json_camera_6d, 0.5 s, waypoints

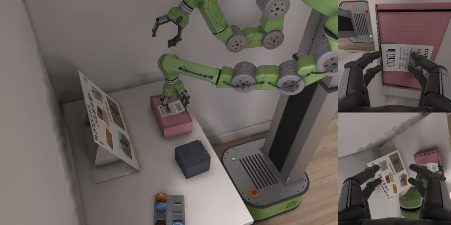R -28 -325 1441, -59 63 50, 81 48 35, 65, tips 18 -41 147, 18 41 146, -18 41 146, -18 -40 147. L 32 -38 1549, 13 65 75, -94 32 -12, 64, tips 19 42 146, 18 -38 146, -18 -39 146, -18 41 146. Base. Camera 1192, 0 -69 -72
{"right": {"position": [-0.028, -0.325, 1.441], "rotation": [0.021, -0.607, 0.794, 0.807, 0.479, 0.345], "gripper": 0.065, "thumb": [0.018, -0.041, 0.147], "index": [0.018, 0.041, 0.146], "middle": [-0.018, 0.041, 0.146], "ring": [-0.018, -0.040, 0.147]}, "left": {"position": [0.032, -0.038, 1.549], "rotation": [0.320, 0.687, -0.652, -0.939, 0.322, -0.122], "gripper": 0.064, "thumb": [0.019, 0.042, 0.146], "index": [0.018, -0.038, 0.146], "middle": [-0.018, -0.039, 0.146], "ring": [-0.018, 0.041, 0.146]}, "base": [0.000, 0.000, 0.000]}

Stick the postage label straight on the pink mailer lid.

{"right": {"position": [-0.029, -0.325, 1.441], "rotation": [0.021, -0.608, 0.794, 0.807, 0.479, 0.346], "gripper": 0.065, "thumb": [0.018, -0.041, 0.146], "index": [0.018, 0.041, 0.146], "middle": [-0.018, 0.040, 0.146], "ring": [-0.018, -0.040, 0.147]}, "left": {"position": [0.037, -0.036, 1.551], "rotation": [0.319, 0.686, -0.654, -0.938, 0.325, -0.118], "gripper": 0.072, "thumb": [0.019, 0.045, 0.147], "index": [0.018, -0.037, 0.146], "middle": [-0.018, -0.038, 0.146], "ring": [-0.018, 0.042, 0.147]}, "base": [0.000, 0.000, 0.000]}
